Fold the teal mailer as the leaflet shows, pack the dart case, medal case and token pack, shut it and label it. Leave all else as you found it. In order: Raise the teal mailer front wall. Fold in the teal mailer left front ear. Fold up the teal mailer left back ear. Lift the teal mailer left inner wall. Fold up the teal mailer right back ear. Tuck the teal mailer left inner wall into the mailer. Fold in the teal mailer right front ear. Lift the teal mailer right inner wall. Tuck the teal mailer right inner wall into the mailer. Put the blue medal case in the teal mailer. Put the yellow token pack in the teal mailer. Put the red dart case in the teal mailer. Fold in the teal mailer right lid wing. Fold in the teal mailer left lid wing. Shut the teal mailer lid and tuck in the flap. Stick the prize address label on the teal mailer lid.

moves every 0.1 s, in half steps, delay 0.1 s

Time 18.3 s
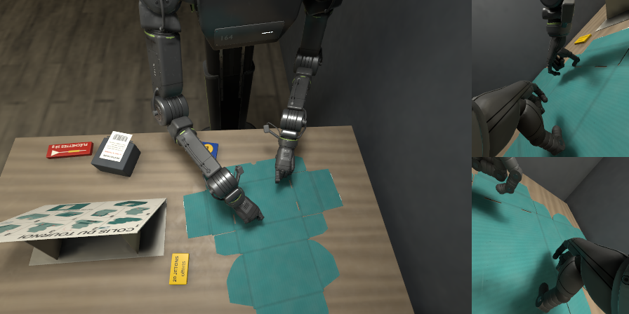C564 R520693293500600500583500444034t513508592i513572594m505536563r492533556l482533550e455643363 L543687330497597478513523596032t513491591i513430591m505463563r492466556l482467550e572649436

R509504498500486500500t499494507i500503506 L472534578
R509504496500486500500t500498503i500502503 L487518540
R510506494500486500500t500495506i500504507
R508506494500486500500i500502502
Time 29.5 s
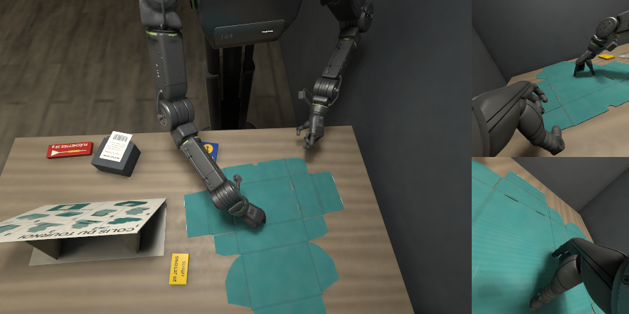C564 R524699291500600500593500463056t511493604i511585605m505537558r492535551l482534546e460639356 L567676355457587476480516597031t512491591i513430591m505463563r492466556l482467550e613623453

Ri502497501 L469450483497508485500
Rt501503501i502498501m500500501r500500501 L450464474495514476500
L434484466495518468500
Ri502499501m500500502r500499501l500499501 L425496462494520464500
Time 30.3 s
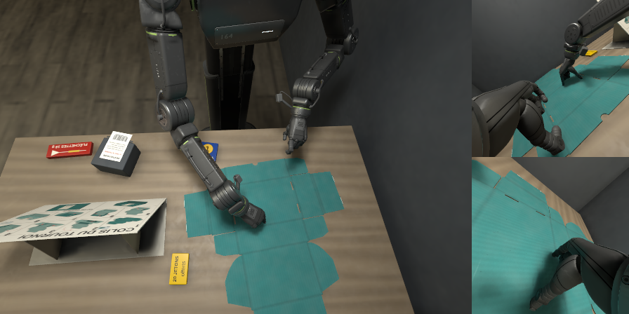C564 R524699291500600500593500463056t511492604i511585605m505537560r492534553l482533548e460639356 L548671345485596476505525597031t512491591i513430591m505463563r492466556l482467550e601638438

Rt501508502i502493502m500500497r500501498 L444534475495518470500e457534455
Rt501507502i502494502l501501498 L461562481e463524475
Rt501506502i502495502r500500498 L478588489e469518493
Rt501505501 L489608493e468514505
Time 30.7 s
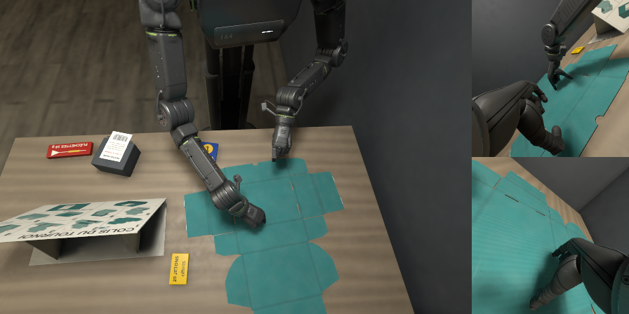C564 R524699291500600500593500463056t512493604i511585605m505537557r492535551l482534546e460639356 L541681341496597475516526595031t512491591i513430591m505463563r492466556l482467550e594643433

Rt501506502 L496594499
L498560502
Rt501505501i501497501
Rt501504501r500500501l500500501
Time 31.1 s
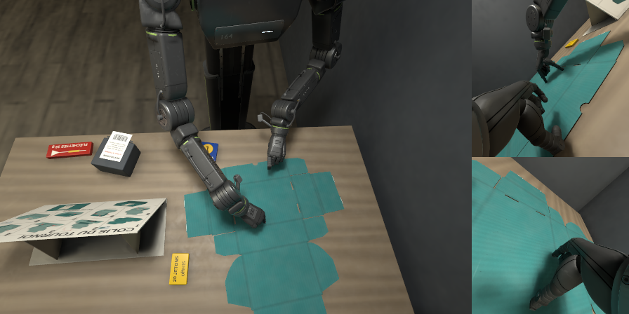C564 R524699291500600500593500463056t511492604i511585605m505537557r492535550l482534546e460639356 L540693341495597474516526595031t512491591i513430591m505463563r492466556l482467550e591645434

Rt501503501i501498501m500500501
Ri502499501m500500502r500500502l500499502
Rt501503501 L500500500
Rt501502501m500500502r500500502
Rt501504501i502497501 L502500498
Rt501505501
Rt501509502i501493502m500500498r500500499l500501499
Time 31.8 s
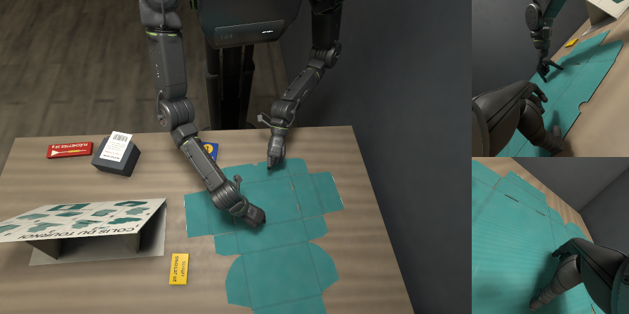C564 R524699291500600500593500463056t511492604i511585605m505537560r492534553l482533548e460639356 L540693341495597475516526595031t512491591i513430591m505463563r492466556l482467550e591645434

Rr500500498l500500498
Rt501507502i501495502m500500497
Rt502506501i502496501r499500498l500500498
Rt501504501i502498501l500501500 L500504500
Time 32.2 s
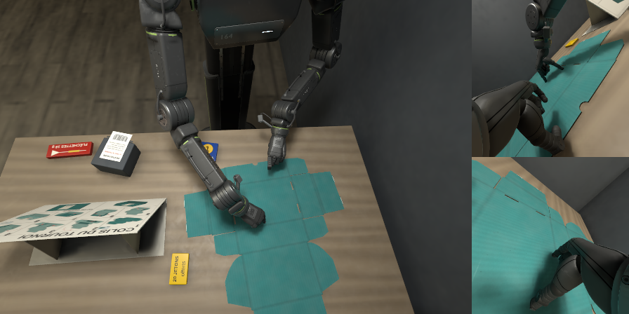C564 R524699291500600500593500463056t511492604i511584605m505537557r492534551l482533546e460639356 L540693341495597475516526595031t512491591i513430591m505463563r492466556l482467550e591645434

Rt501503501i502499501m500500501r500500501l500500501 L499522504
Rm500500502 L499540506
Rt501503501i502499500m500500503r500500502l501500502 L497546505
L498538502
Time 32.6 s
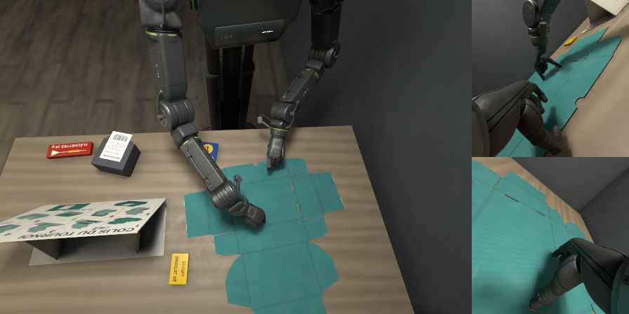C564 R524699291500600500593500463056t511492604i511585605m505537559r492534552l482533547e460639356 L540698342495597474516526595031t512491591i513430591m505463563r492466556l482467550e589645434

Rt501504501i501498501 L500524500
Rt501505501i501497501
Rm500500499 L502506492
Rt502504501i502497501 L504504484
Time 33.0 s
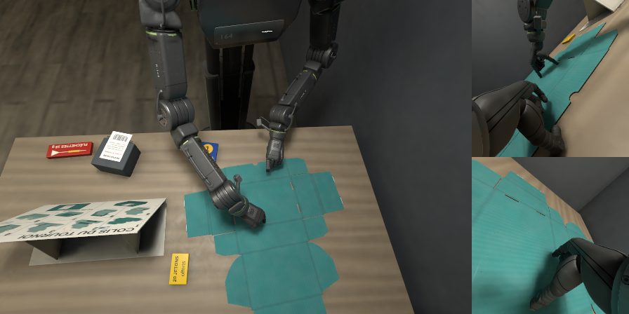C564 R524699291500600500593500463056t511492604i511585605m505537560r491534553l482534548e460639356 L540700342495597475516526595031t512490591i513430591m505463563r492466556l482467550e588646434

Rt502503501i502498501 L503504476t500501500
L503504476t500501500
Rt502502501i502498501m500500501 L502504482
Rr500500501
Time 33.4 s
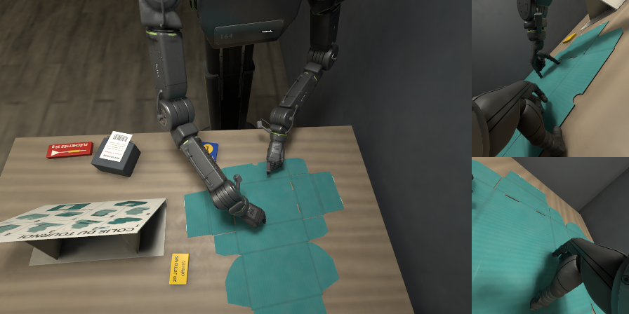C564 R524699291500600500593500463056t511493604i511586605m505537559r491534553l482534548e460639356 L541700339495597475516525595034t514493591i513430591m505463563r492466556l482467550e588646432

Rm500500502l500499501 L502506490
Ri502499501 Lt499497499
L502502490
L502498490496500499500t498496499
L502496490
L500494492494500501500
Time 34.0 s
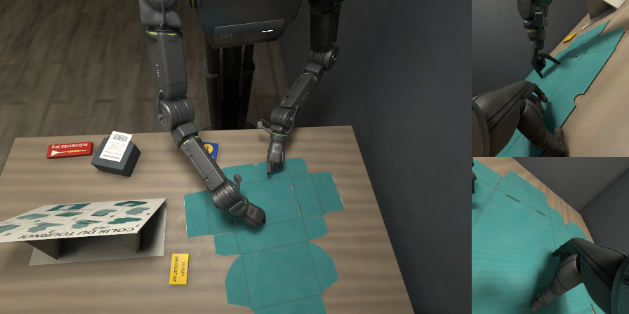C564 R524699291500600500593500463056t511492604i510586605m505537561r492534554l482533549e460639356 L541700338496597475516526595034t513493591i513430591m505463563r492466556l482467550e588646432

Ri503498501 L500490492494500501500t498496499
Rt502503501 L499488494492500500500t498495499
Rm500500499 L497486493491500502500t498495498
L497484493491502502500t498494498
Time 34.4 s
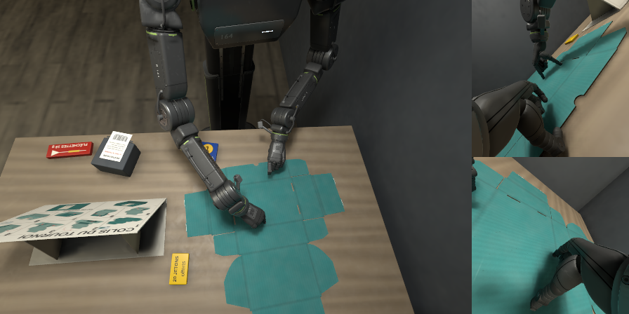C564 R524699291500600500593500462056t511493604i510586605m505537561r492534554l482533549e460639356 L541699338496596472516529595034t513493592i513430591m505463563r492466556l482467550e588646433

L498480491489502502500
L500476492487502501500t499494497
L501470488483502502500
L501466486481502504500
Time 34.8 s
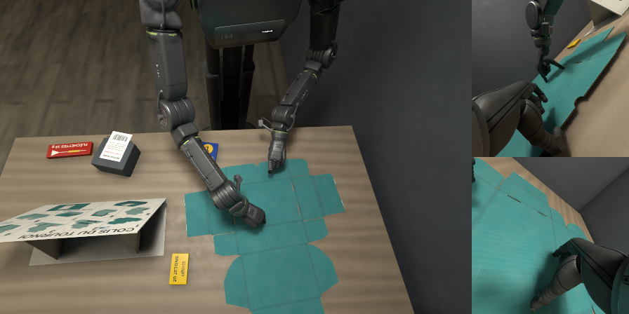C564 R524699291500600500593500462056t510493604i510586605m505537560r492534554l482533549e460639356 L541696338494594466516534593033t513492592i513430591m505463563r492466556l482467550e588646436

L501458480476504505500
L502456472472504506500e493500515
Rt503501501 L504452464466506507500
Rm500500501 L506456456464508506500t499497498
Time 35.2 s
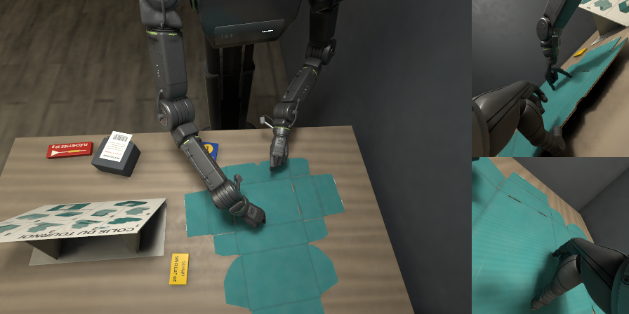C564 R524699291500600500593500462056t510493604i510586605m505537560r492534554l482533549e460639356 L542687334490587451517550585027t512487590i513430591m505463563r492466556l482467550e586645438

Ri502499501 L508460457472508506500t501503501
Rt502506502i502495502 L509468451483508504500t501505501
Ri501494502m500500498r500500498l500501498 L507482444491510502500
Rt502505502i502495502 L502498439500516500500
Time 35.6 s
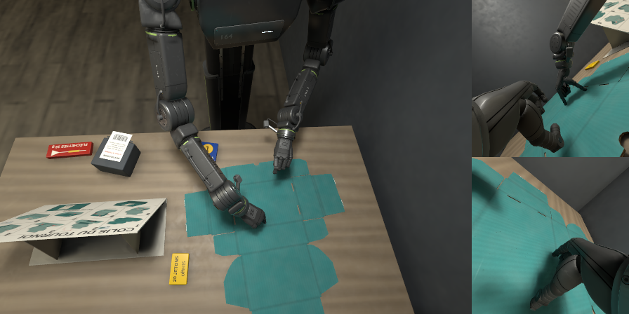C564 R524699291500600500593500463056t511493604i511586605m505537561r492534554l482533549e460639356 L543682327486580441519560577030t513489591i513430591m505463563r492466556l482467550e587646434

Rt502504501i502496501 L500512436511522498500t500501500
L502520437520526494500
Rt502507502i502494502 L506530440525526489500
Rt502509502i502492502m500500498r500501498l500500499 L506538446527528488500
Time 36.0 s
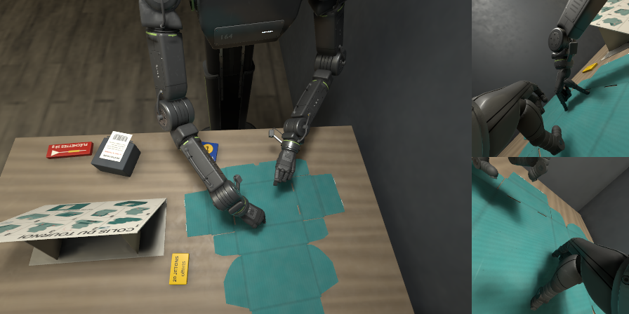C564 R524699291500600500593500463055t511493604i511584605m505537559r492534552l482534547e460639356 L542684316480583448530556578031t513491591i513430591m505463563r492466556l482467550e599641414

Rr500500498l500501498 L504546454528528486500
Rt502508502i502493502m500500497r500500498 L507550463526526485500
Rt502506502i502495502r500500498 L506536475519518490500
Rt502504501i502496501m500500499r500501500l501500500 L505518487
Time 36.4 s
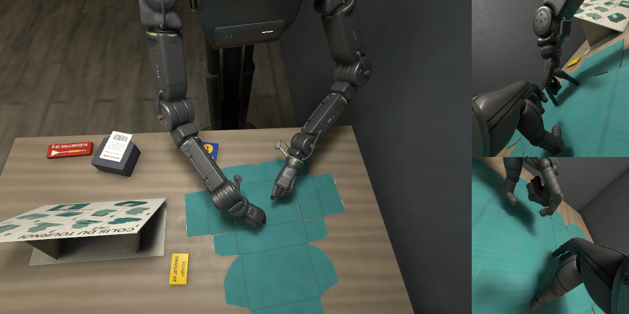C564 R524699291500600500593500463055t511493604i511585605m505537556r492535550l482534545e460639356 L543692308480591465546541579031t513491591i513430591m505463563r492466556l482467550e605631394

Rt502503501i502497501m500500501r500500501l501499501
Rt502504501i502497501m500500502r500500502 L500500500502500498500
Rt502509502i502493502m500500501r500500501
Ri502492502m500500499r500500499l500500499
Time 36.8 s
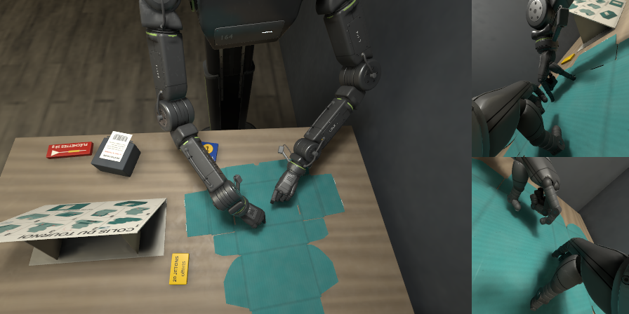C564 R524699291500600500593500463055t511492604i511584605m505537557r492535551l482534546e460639356 L544693308480593468548538579031t513491591i513430591m505463563r492466556l482467550e606629392

Rt502508502i502494502r500501498
Rt502506502i502496501
Rt502505502i502498501r499500500
Rt502504501i502499501m500500502r500499502l500500501 L498498502
Rl500500502
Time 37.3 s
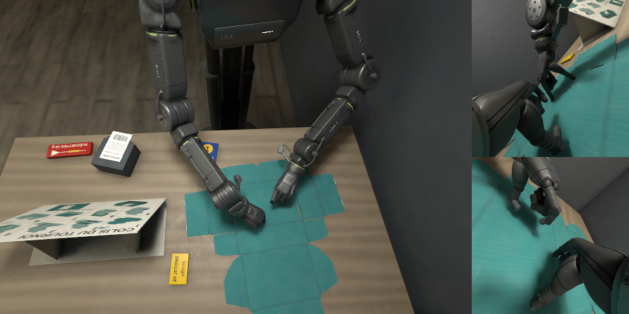C564 R524699291500600500593500463055t511492604i511585605m505537557r492535550l482534545e460639356 L544693308480593468548537579031t513491591i513430591m505463563r492466556l482467550e606629391

Rm500500502
Rt502503501m500500502r500500501 L498500500
Ri502499501r500500501l501500501
Rt502502501m500500502r500500502
Rl500499501
Ri502499501l500499501
Rm500500501r500499501l500500501
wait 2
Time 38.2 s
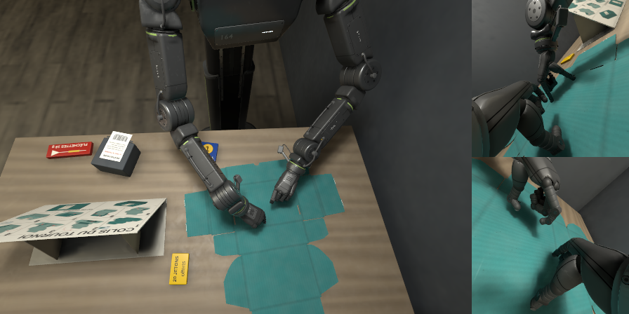C564 R524699291500600500593500463056t511492604i511585605m505537561r492534554l482533548e460639356 L543693308480593468548537579031t513491591i513430591m505463563r492466556l482467550e606629391

Ri502498501 L496488509498506502500
Rt502503501 L492468525498514502500
L489450540497520503500
L489440549498522502500
Rm500500499 L495436548502514502500
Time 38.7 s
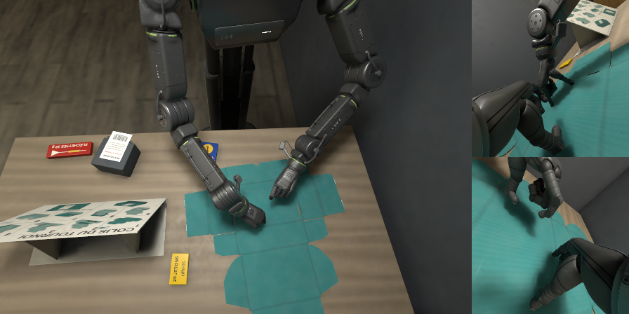C564 R524699291500600500593500463056t511493604i511586605m505537561r492534554l482533548e460639356 L542688312477592468554539575031t513491591i513430591m505463563r492466556l482467550e612624392

Rr500501499 L507436543507502504500
L521448544512486509500
L534470551515474514500
L544488559518468519500e529502578
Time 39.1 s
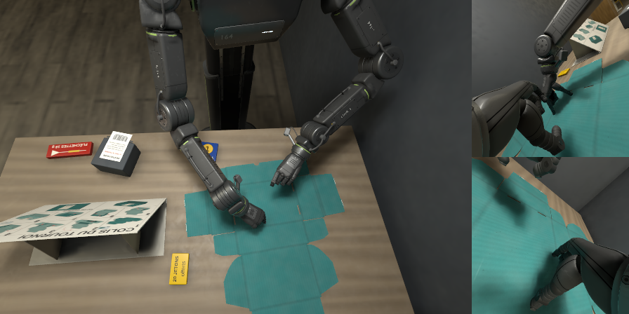C564 R524699291500600500593500463056t511493604i511586605m505537560r492534553l482533548e460639356 L544677320474593472552538577031t513491591i513430591m505463563r492466556l482467550e619619398

L549498565518466521500e525504586
L551502565518464521500e521502589
L549504565518464521500e516500592
L549502563518462521500e512496589
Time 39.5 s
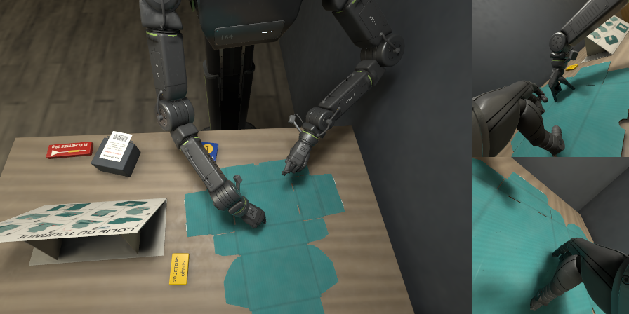C564 R524699291500600500593500463056t511493604i511586605m505537560r492535553l482533548e460639356 L552677331469592476530534589031t513491591i513430591m505463563r492466556l482467550e623619414

L549502563516462520500e511490587
L549502565516464520500
L549502565516464520500
L549502565518464521500
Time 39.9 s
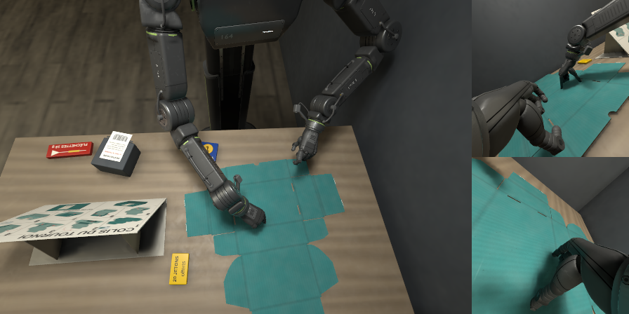C564 R524699291500600500593500463056t511493604i511586605m505537560r492535553l482533548e460639356 L561677342462590478506527596031t513491591i513430591m505463563r492466556l482467550e625617428

L549504565518464521500
L539502552514470518500
L523502532
L509500512503492503500
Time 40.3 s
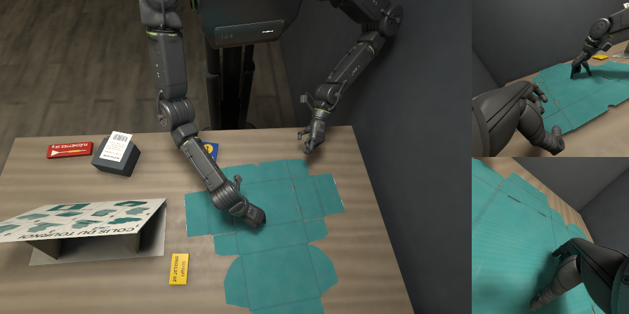C564 R524699291500600500593500463056t511493604i511586605m505537560r492535553l482533548e460639356 L569677353456587478483516597031t513491591i513430591m505463563r492466556l482467550e627612439

hold
hold
hold
L489474495499502496500
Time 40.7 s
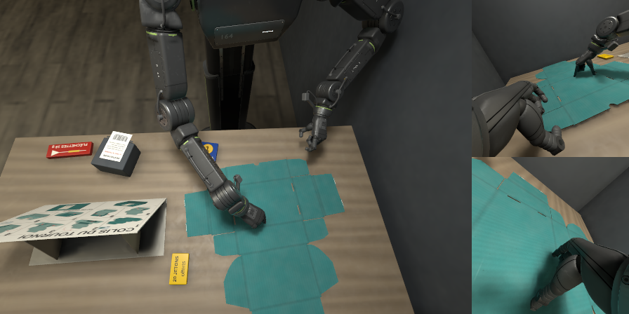C564 R524699291500600500593500463056t511493604i511585605m505537560r492535553l482533548e460639356 L569677353456587478482516597031t513491591i513430591m505463563r492466556l482467550e627612439

L477450491498506491500
L457452482496510481500
L439474472494516472500
L426494467493518466500
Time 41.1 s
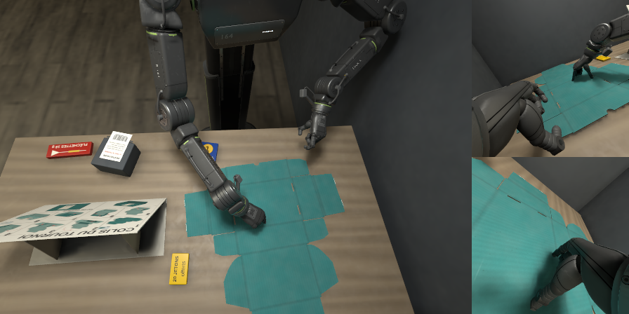C564 R524699291500600500593500463056t511493604i511585605m505537560r492535553l482533548e460639356 L564671351464591478488519597031t513491591i513430591m505463563r492466556l482467550e627613435

L422500466492520463500
L422502466492520463500
L422504466492522463500e447566435
L427510469492520463500e447560437
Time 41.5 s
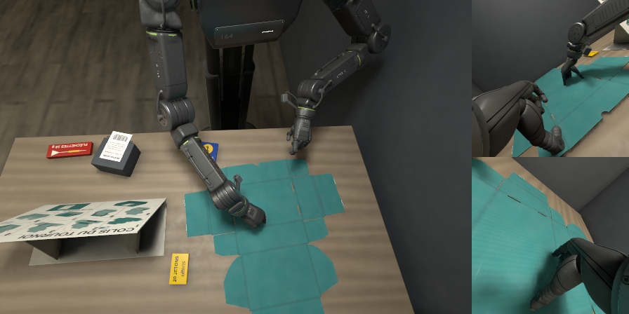C564 R524699291500600500593500463056t511493604i511586605m505537560r492535553l482533548e460639356 L550672344484596477507525597031t513491591i513430591m505463563r492466556l482467550e618626425

L436520473493520466500
L451548481495514476500
L468576487
L483600492
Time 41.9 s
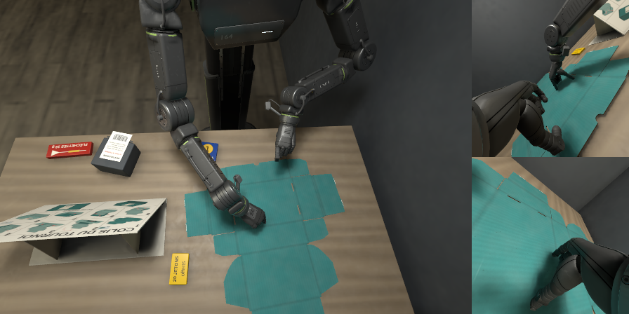C564 R524699291500600500593500463056t511493604i511586605m505537560r492535553l482533548e460639356 L542681340495597475518526595031t513491591i513430591m505463563r492466556l482467550e610634418

L492606498
L498578502
hold
hold
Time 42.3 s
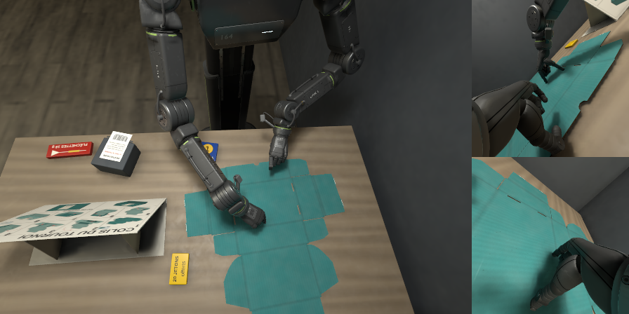C564 R524699291500600500593500463056t511493604i511586605m505537560r492535553l482533548e460639356 L541693340495597475518526595031t513491591i513430591m505463563r492466556l482467550e604638420

hold
hold
L497524503e492504498
L495548505e483510502
L494554507e479514503
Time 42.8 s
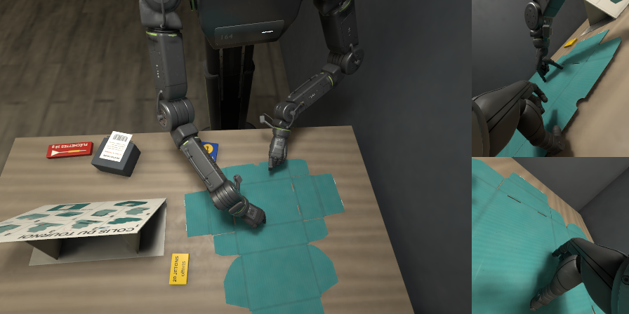C564 R524699291500600500593500463056t511493604i511586605m505537560r492535553l482533548e460639356 L541696341495597475518526595031t513491591i513430591m505463563r492466556l482467550e603639420

Rm500500501 L497544505e483512504
hold
L500512498
Rt502502501 L503512488
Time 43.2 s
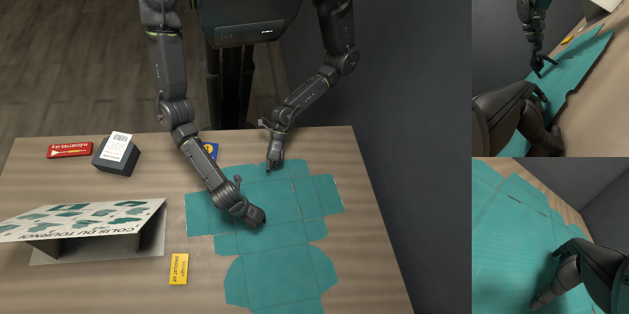C564 R524699291500600500593500463055t510493604i511586605m505536561r492535553l482533548e460639356 L541701341495597475518525595030t512489590i513430591m505463563r492466556l482467550e602640421

Rr500499501 L505510479
Ri502498501 L506510473t501502501
L507510469
hold
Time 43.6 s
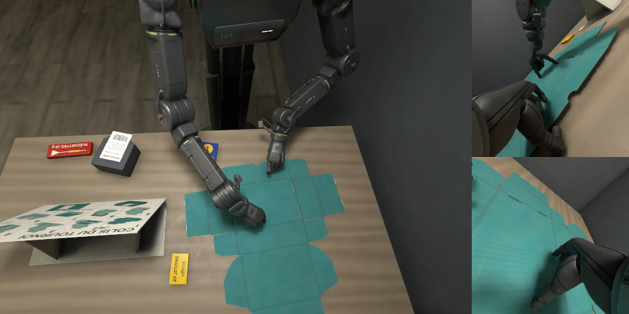C564 R524699291500600500593500463055t510493604i511586605m505537561r492534554l482533548e460639356 L541700338495597476518525595032t514492591i513430591m505463563r492466556l482467550e602640418

L504512484
hold
Lt498499500
L502508490
L502504490494500501500
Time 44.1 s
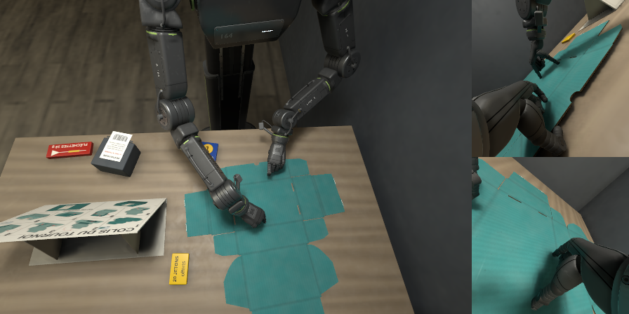C564 R524699291499600500593500463055t510493604i511586605m505537561r492534554l482533548e460639356 L541700338495597476518524595033t514492591i513430591m505463563r492466556l482467550e602640417

L502500490t498498499
L502498492494500501500t497498499
Rt502501501i502498501 L501494494492500500500
L500490498492500500500
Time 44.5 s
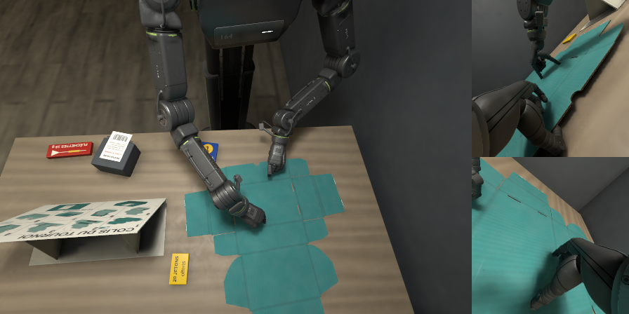C564 R524699291500600500593500463056t511493604i511586605m505537561r492534554l482533548e460639356 L542700336495596474518526595031t513491591i513430591m505463563r492466556l482467550e601640418

Rl500500501 L500486500491500502500
Rt502505502i502495502 L500484500491500502500
Rt502509502i502491502m500500498r500501498l500500498 L500482498489500502500
Rt502510502i502490502m500500497r500500497 L500480498489502502500
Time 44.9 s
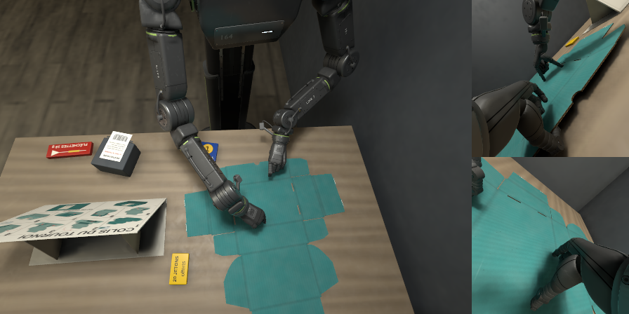C564 R524699291500600500593500463056t511493604i511586605m505537561r492534554l482533549e460639356 L542698336494595469518532593031t512490591i513430591m505463563r492466556l482467550e601640420

Rt502509502i502492502 L501474496485502503500
Rt502507502i502494502m500500497r500500498l501501498 L501468494483502504500t500500499
Rt502505502i502495502 L502460490476504505500
Rt502504501i502496501m500500499r500501499l500500499 L504456484474504506500t500500499e502498519
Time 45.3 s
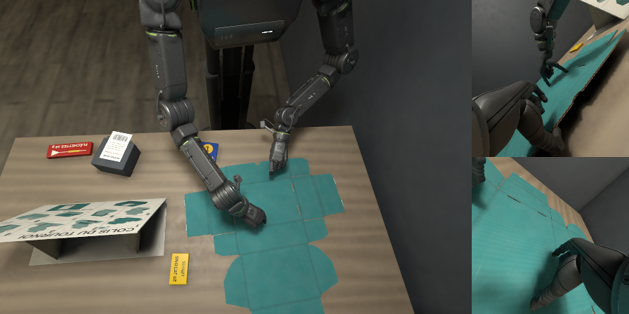C564 R524699291500600500593500463056t511493604i511585605m505537556r492534551l482534546e460639356 L542693335491591459518542589032t512491591i513430591m505463563r492466556l482467550e601640424

Rt502503501i501497501m500500501r500501501l500499501 L506452475468506507500e497500520
Rt502504501m500500502 L506454466468508507500
Rt502504501 L507460459474508506500
Rt502503501i502499500m500500502r500500501l500500501 L507470450483508504500
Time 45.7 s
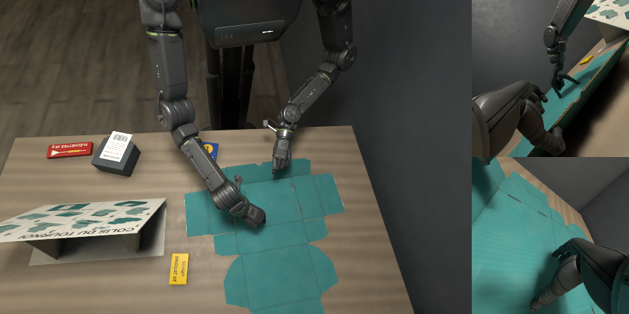C564 R524699291499600500593500463056t510492604i511585605m505537558r492535551l482533547e460639356 L543685330487582445519557580033t513492591i513430591m505463563r492466556l482467550e600641427

Rr500499501l500500501 L505484444494510501500t499498499
Rt502502501m500500502r500499502 L500496436500516498500
Rl500500501 L499510434511522496500
Ri502500501 L499520432520526494500
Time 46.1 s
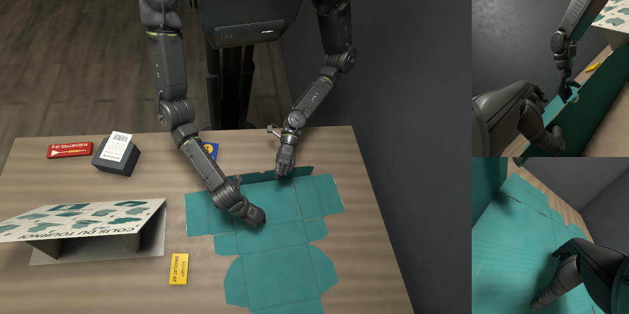C564 R524699291500600500593500463055t510492604i511584605m505536560r492534553l482533548e460639356 L543683321482580442524560576032t513491591i513430591m505463563r492466556l482467550e602640418

Ri502499501m500500501 L501530434525528489500
Rt503504501i502497501 L504540439527528488500
Rm500500499r500500499 L503548449528528486500
Rt502503501i501497501 L504552458526526485500
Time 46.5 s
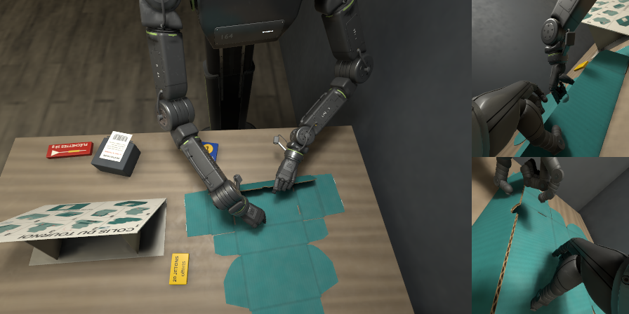C564 R524699291500600500593500463056t510492604i511585605m505536561r492534554l482533548e460639356 L543688311478588457540548578031t513490591i513430591m505463563r492466556l482467550e607630397

Ri501499501 L504538472519518488500t499500500
L503532476t498501500
Rt504501501m500500501r500500501
Lt495502500
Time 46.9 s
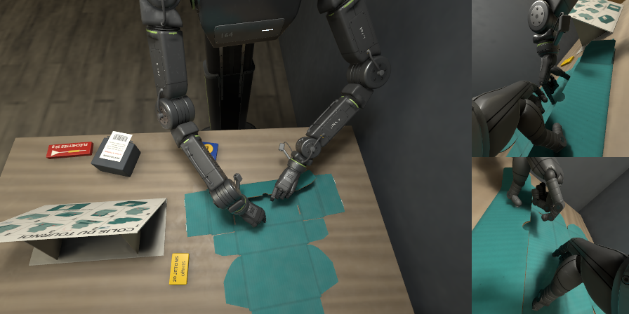C564 R524699292500600499593500463055t508494604i510586604m505536560r492534553l482533548e460639356 L544691309480593469550537579030t516489590i513430591m505463563r492466556l482467550e609623386

Ri502498501 Lt494503500
Rm500500501l501500501 Lt493503500
R500506492 L500504492500500500500t493502500i500501500
Ri502498501 Lt492502500
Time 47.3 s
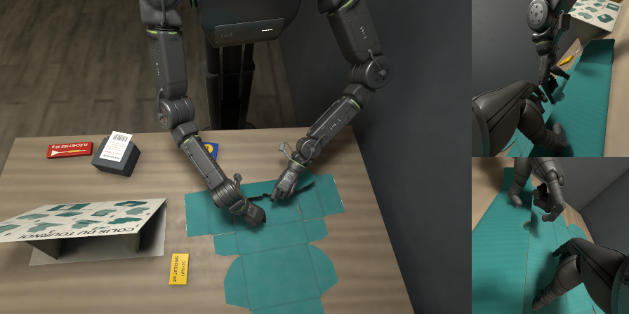C564 R524699292499600500593500463055t508494604i511586604m505536561r492534554l482533549e460639356 L543691309480593470550536579030t515489590i513430591m505463563r492466556l482467550e609622385

R499506494
R498506500500500500500 Lt492500500
hold
R498512500r500500501 L501500506496506501500t492500500i500499500
